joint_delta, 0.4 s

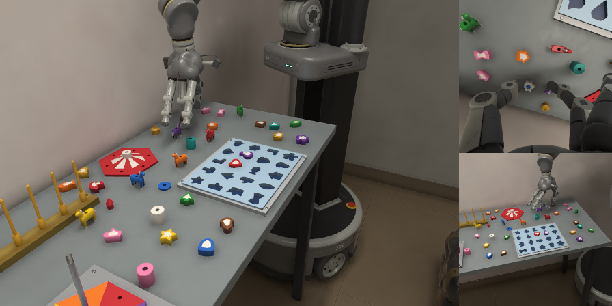R joints -6 28 9 109 -20 56 -42, 540 118 881, -7 -2 -100, 70 72 -6, 45, tips 0 -35 176, 30 124 157, 0 33 178, -30 124 157. Torso joints 705. Base. Camera 910 1042 1278, -41 -77 -49, -88 48 -2

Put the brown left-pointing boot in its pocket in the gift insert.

R551476442584567385626499t500499500i500500500m500499500r500500500
